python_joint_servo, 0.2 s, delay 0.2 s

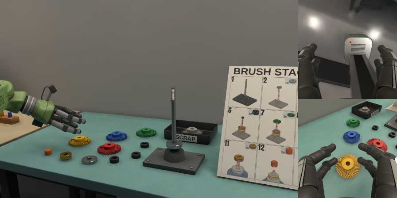R joints -22 15 30 42 90 98 -31, 645 -204 72, 43 -76 -49, -87 -49 0, 47, tips 18 -32 146, 18 31 146, -18 32 147, -18 -32 147. L joints -4 -61 95 84 105 164 -160, 345 179 166, 0 0 -100, 0 -100 0, 126, tips 18 74 147, 18 -74 147, -18 -74 147, -18 74 147. Torso joints 739. Base. Camera -233 -551 360, 97 11 -23, 11 -99 -4
right.servo_j([-0.381, 0.264, 0.523, 0.727, 1.563, 1.710, -0.537])
right.gripper.move(0.047)
right.move_thumb(0.018, -0.032, 0.146)
right.move_index(0.018, 0.031, 0.146)
right.move_middle(-0.018, 0.032, 0.147)
right.move_ring(-0.018, -0.032, 0.147)
left.servo_j([-0.074, -1.058, 1.653, 1.473, 1.841, 2.867, -2.798])
left.gripper.move(0.126)
left.move_thumb(0.018, 0.074, 0.147)
left.move_index(0.018, -0.074, 0.147)
left.move_middle(-0.018, -0.074, 0.147)
left.move_ring(-0.018, 0.074, 0.147)
torso.move(0.739)
base.move(0.000, 0.000, 0.000)

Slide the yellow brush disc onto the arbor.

right.servo_j([-0.380, 0.264, 0.522, 0.727, 1.570, 1.707, -0.534])
right.move_index(0.018, 0.032, 0.146)
left.servo_j([-0.074, -1.058, 1.654, 1.472, 1.841, 2.867, -2.798])
